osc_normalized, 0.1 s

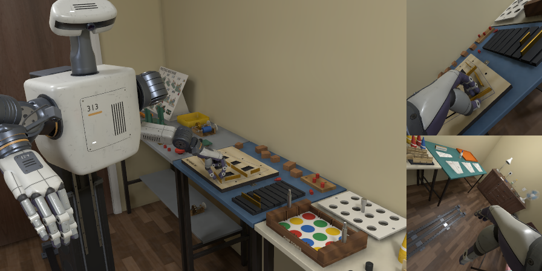R 445 -368 369, 0 0 -100, 100 0 0, 96, tips 15 -12 123, 21 106 124, 4 106 125, -13 107 122, -28 104 102. L 122 499 34, 8 11 -99, -54 -83 -14, 12, tips 15 -34 123, 24 -61 125, 7 -61 125, -10 -40 62, -22 -39 57. Base. Camera 1075 -665 751, -62 71 -34, 76 65 -5

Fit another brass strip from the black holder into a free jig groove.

[0.000, 0.000, 0.000, 0.000, 0.000, 0.000, -1.00, 0.000, 0.000, 0.000, 0.000, 0.000, 0.000, 0.000, 0.000, 0.000, 0.000, 0.000, 0.000, 0.000, 0.000, 0.000, 0.000, 0.000, 0.025, 0.000, 0.000, 0.000, 0.63, -0.006, 0.004, 0.007, 0.000, 0.000, 0.000, 0.000, 0.000, 0.000, 0.000, 0.000, 0.000, 0.006, 0.007, 0.003, 0.000, 0.000, 0.000]
